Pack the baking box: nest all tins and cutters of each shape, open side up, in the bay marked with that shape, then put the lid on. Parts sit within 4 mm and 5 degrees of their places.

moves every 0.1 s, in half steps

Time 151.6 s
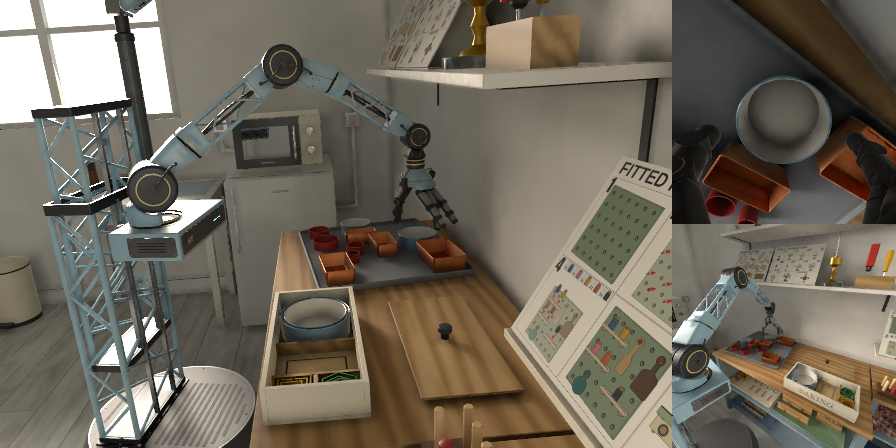C517 R560627650501600498567497426141t500417676i530625657m500581678r470625657e460500636

hold
hold
R500516496
R502530492500498498500
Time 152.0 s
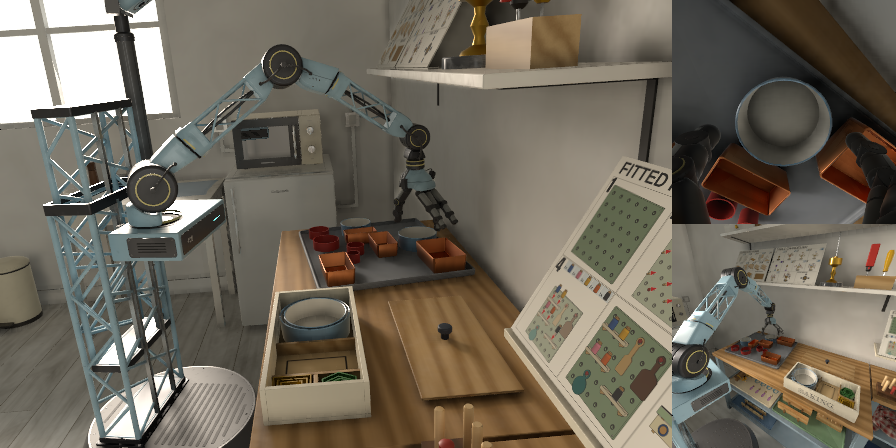C517 R560629650502600498567497426141t500417676i530625657m500581678r470625657e460500636

R500536494
R500528498
R498522500
R500520498
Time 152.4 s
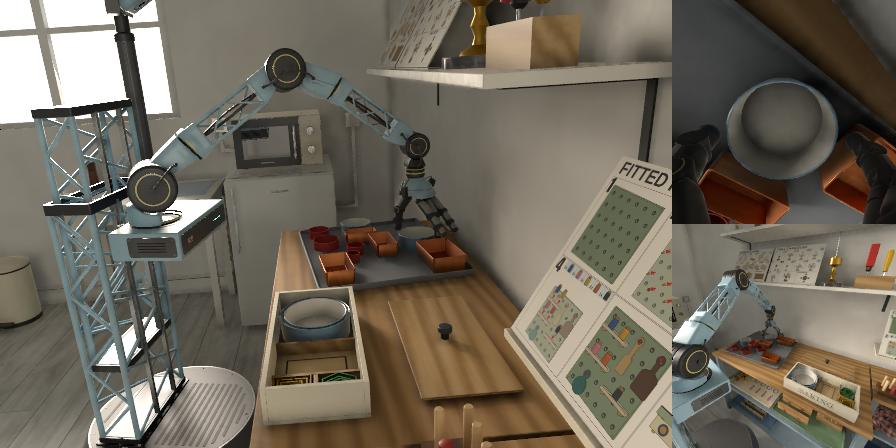C517 R560635649502600498568497426141t500417676i530625657m500581678r470625657e462502636

R500512498
R500504500
hold
R500500500
Rt500502500m500499500
Rt500505500m500496500
hold
Rm500496500
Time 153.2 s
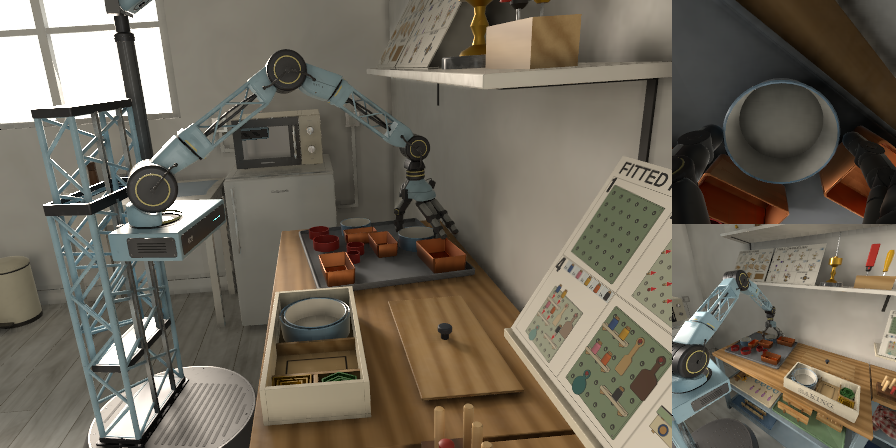C517 R560636649503600498568497426131t500422676i530625657m500576678r470625657e463503636

Rt500502500m500496500
Rt500502500m500496500
Rt500503500m500496500
Rt500503500m500496500
Rt500499500m500496500
Rt500498500m500496500
Rt500501500m500499500
Rt500505501i500497502m500495501r500497503
Rt500508501i500493506m500490501r500493506
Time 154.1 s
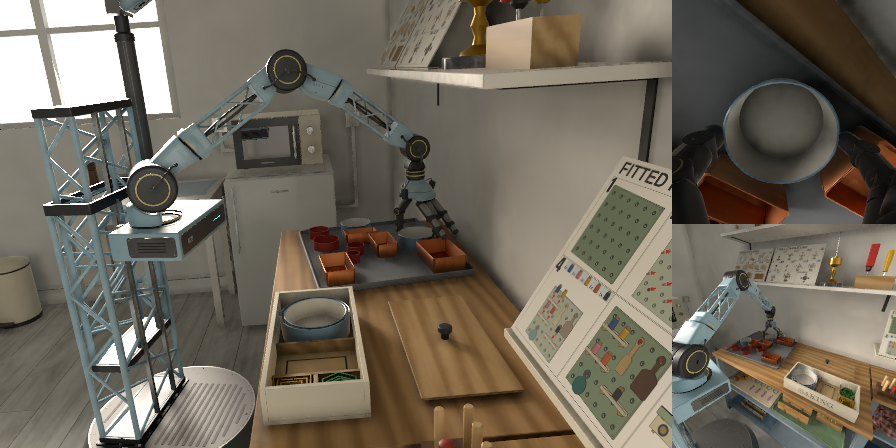C517 R560636649503600498568497426123t500424676i530624658m500570678r470625657e463503636

Rt500508501i500493506m500488501r500493506
R500496500t500509501i500492506m500487501r500492506
R500478500t500509501i500492506m500487501r500492506
R500458500i500492505r500492506
